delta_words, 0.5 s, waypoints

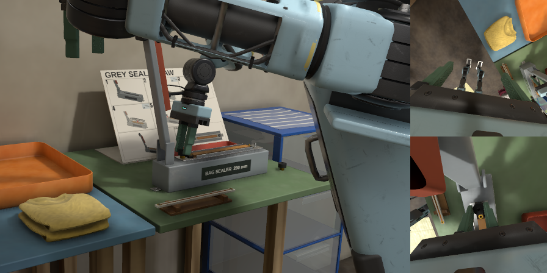R -43 342 1295, -16 97 -15, -64 2 77, 23. L -202 62 883, 0 100 0, 13 0 99, 110. Base. Camera 441, 1 23 97, 100 -4 0

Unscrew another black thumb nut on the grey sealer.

R left 4 up 1 away 3 tipaway 1 ccw 53 tipleft 2 close 8 L right 0 B500500500
